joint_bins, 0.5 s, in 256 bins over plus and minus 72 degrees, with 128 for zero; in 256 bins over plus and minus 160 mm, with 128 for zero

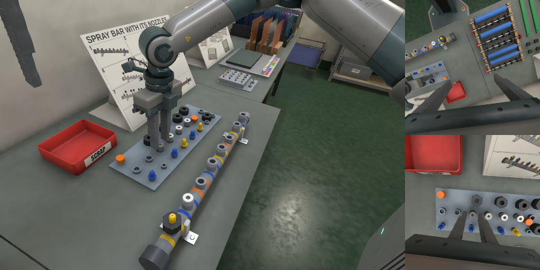R joints 112 20 -125 96 -70 62 58, 620 -99 46, 0 0 -100, 12 -99 0, 34. L joints 125 37 -103 92 -62 98 -126, 594 222 319, 0 0 -100, 0 100 0, 128. Torso joints 563. Base. Camera 243 244 470, 45 -65 -61, -77 -63 10

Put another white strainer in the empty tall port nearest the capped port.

127 128 128 128 127 127 128 67 128 128 128 128 128 128 128 255 128 128 128 128
